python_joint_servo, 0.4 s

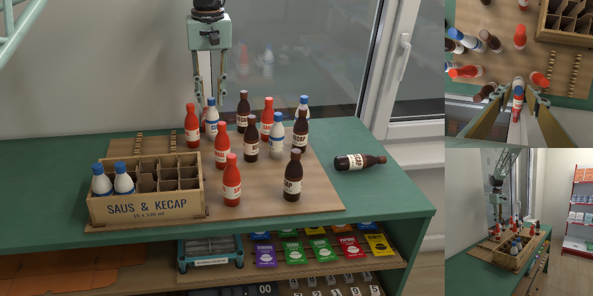R joints 19 60 71 0 50 -19, 948 -317 156, 0 0 -100, 0 100 0, 41. Torso joints 225. Base. Camera -77 -256 647, 83 -8 -55, -10 -99 -2
arm.servo_j([0.333, 1.039, 1.230, 0.002, 0.874, -0.334])
arm.gripper.move(0.041)
torso.move(0.225)
base.move(0.000, 0.000, 0.000)

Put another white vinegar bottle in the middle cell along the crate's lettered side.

arm.servo_j([0.333, 1.037, 1.235, 0.003, 0.869, -0.335])
arm.gripper.move(0.000)
